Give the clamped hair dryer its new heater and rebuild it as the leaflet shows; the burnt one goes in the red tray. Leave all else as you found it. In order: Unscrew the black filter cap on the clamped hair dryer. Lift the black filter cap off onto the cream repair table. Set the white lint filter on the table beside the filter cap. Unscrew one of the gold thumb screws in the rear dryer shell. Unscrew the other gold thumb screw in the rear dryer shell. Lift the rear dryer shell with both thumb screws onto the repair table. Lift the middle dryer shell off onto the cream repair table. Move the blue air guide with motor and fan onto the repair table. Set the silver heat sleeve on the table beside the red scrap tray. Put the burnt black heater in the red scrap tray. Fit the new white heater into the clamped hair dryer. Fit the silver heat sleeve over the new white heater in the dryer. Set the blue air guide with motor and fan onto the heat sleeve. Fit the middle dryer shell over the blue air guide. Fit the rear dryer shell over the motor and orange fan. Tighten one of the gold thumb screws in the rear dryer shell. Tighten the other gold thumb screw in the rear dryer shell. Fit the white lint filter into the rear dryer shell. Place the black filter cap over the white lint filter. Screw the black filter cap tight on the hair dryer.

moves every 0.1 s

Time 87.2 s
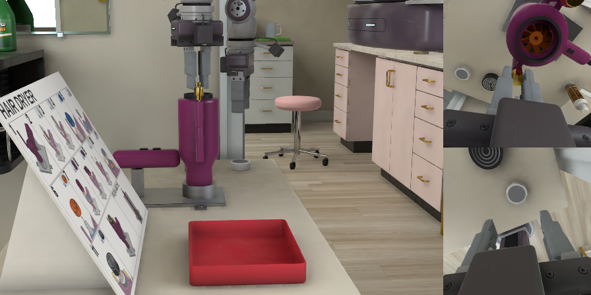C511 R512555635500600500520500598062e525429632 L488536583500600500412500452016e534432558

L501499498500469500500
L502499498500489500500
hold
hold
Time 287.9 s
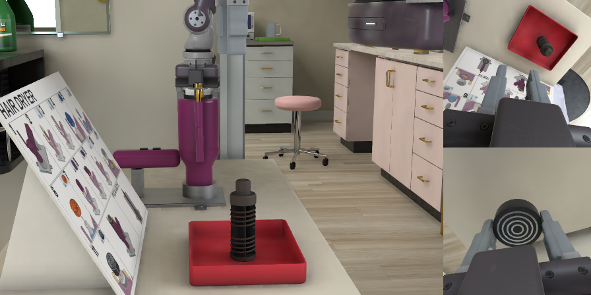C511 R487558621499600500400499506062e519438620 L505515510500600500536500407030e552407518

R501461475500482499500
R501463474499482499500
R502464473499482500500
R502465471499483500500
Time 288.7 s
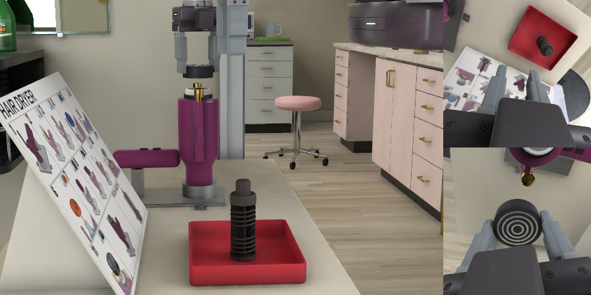C511 R488528596500600500412500453062e532417607 L505515509500600500536500407030e552407518

R502473464500483500500
R502478462500483500500
R502484462499482499500
R502495468499482499500
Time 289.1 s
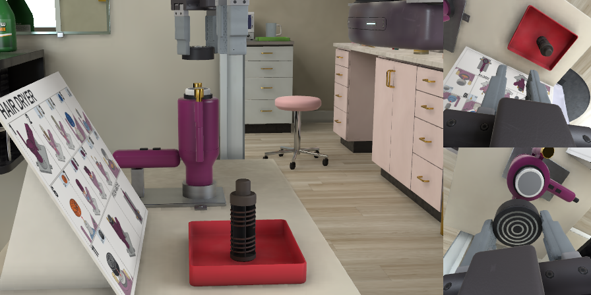C511 R489518579500600501428501431062e537414599 L505515509500600500536500407030e552407518

R501505475499483500500
R501516483499483500500
R501523490499484500500
R501522495499489501500
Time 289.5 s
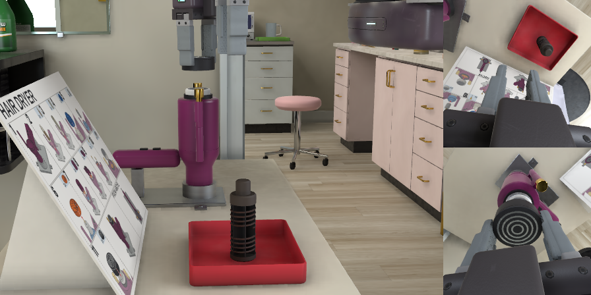C511 R489523571501600500445501416062e534419594 L505515509500600500536500407030e552407518

R501517499500494501500
R501509501
hold
hold
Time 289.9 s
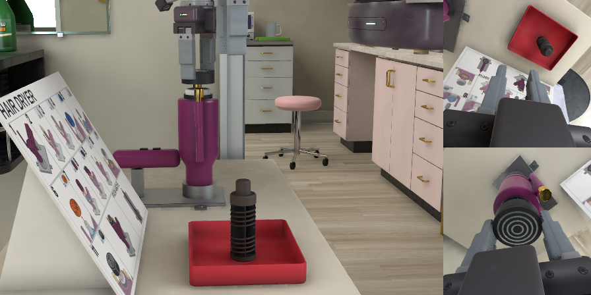C511 R489530571500600500452500412062e532422593 L505515509500600500536500407030e552407518

hold
hold
hold
R501499501
R501499502
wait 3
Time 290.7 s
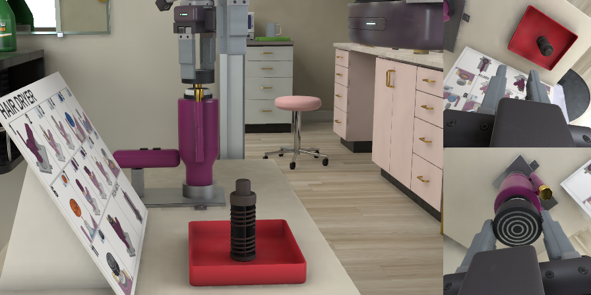C511 R489529571500600500452500412062e532422593 L505515509500600500536500407030e552407518

R501505500
R501510500
R501511501
R501510501
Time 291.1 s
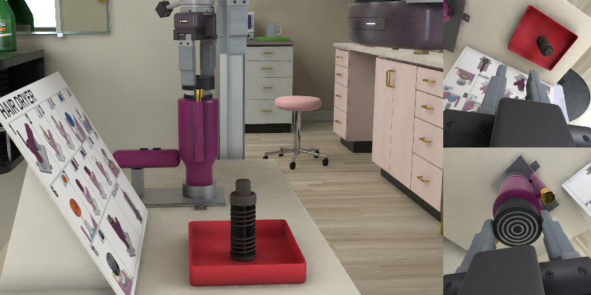C511 R489533571501600500452500412062e531424592 L505515509500600500536500407030e552407518

R501509501
R501506500
hold
R501501501
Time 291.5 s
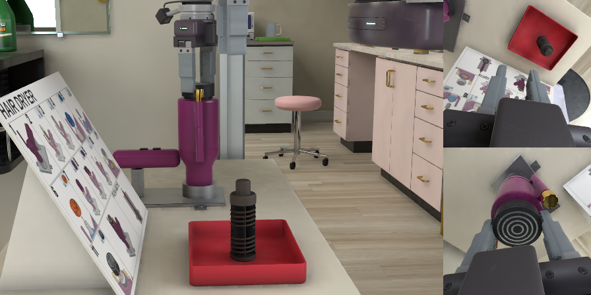C511 R489536571500600500452500412062e530426592 L505515510500600500536500407030e552407518

hold
hold
R501501501500522500500
R501501501500544500500
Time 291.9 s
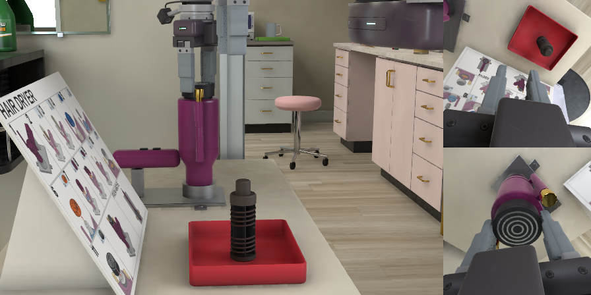C511 R489536571500600500441500419062e530426592 L505515509500600500536500407030e552407518

R501501501500552500500
R501501501500553500500
R501501500500554500500
R501501500500554500500
